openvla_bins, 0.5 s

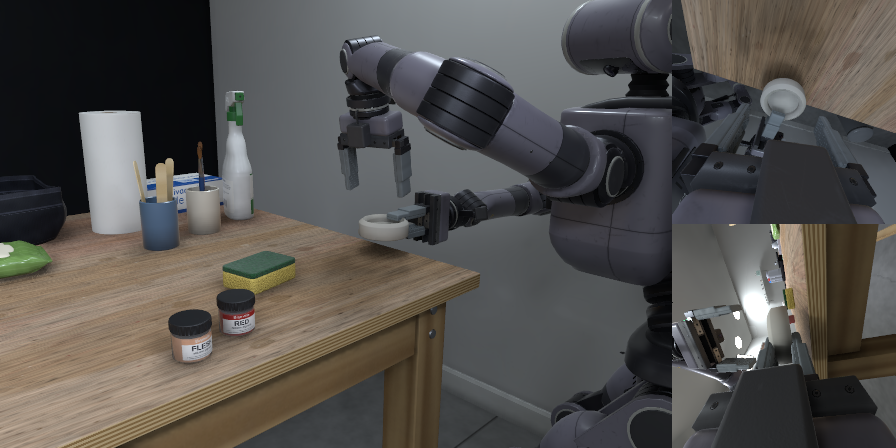R 109 3 982, -77 17 -62, 0 97 26, 23. L 69 -67 924, 13 91 40, -79 -15 60, 94. Camera 286, 0 -97 -25

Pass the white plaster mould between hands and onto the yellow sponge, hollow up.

123 117 120 128 128 128 4 128 128 128 128 128 128 255
